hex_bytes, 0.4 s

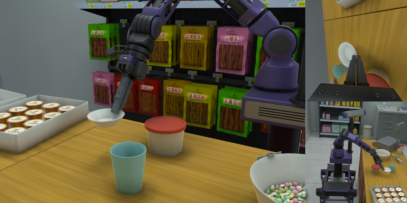R -94 249 757, -32 83 -46, 45 56 70, 2. Camera 361, 0 29 96, 100 0 0

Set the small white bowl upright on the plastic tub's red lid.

523A1656E83A64A582FE9
